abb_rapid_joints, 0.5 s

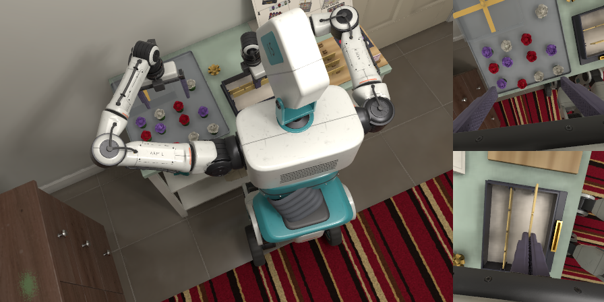R joints 100 6 -101 90 -81 83 -16, 415 26 94, 1 -5 -100, -99 -15 0, 2. L joints -8 117 28 115 122 -94 35, 344 357 270, 0 0 -100, 0 -100 0, 128. Torso joints 280. Base. Camera -426 207 1461, 40 0 -92, -24 -96 -11
T_ROB_R: MoveAbsJ [99.7,5.7,-101.3,90.2,-80.9,82.5,-16.1], vmax, fine, tool0;
T_ROB_R: g_MoveTo 2.4;
T_ROB_L: MoveAbsJ [-8.2,117.1,27.5,115.3,121.8,-93.5,34.9], vmax, fine, tool0;
T_ROB_L: g_MoveTo 128.0;
Set_torso [279.9];
Set_base [0.0,0.0,0.0];

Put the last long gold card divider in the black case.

T_ROB_R: MoveAbsJ [98.8,5.0,-101.5,90.1,-82.0,82.3,-15.3], vmax, fine, tool0;
T_ROB_R: g_MoveTo 0.4;
T_ROB_L: MoveAbsJ [-8.2,117.0,27.5,115.3,121.8,-93.5,34.9], vmax, fine, tool0;
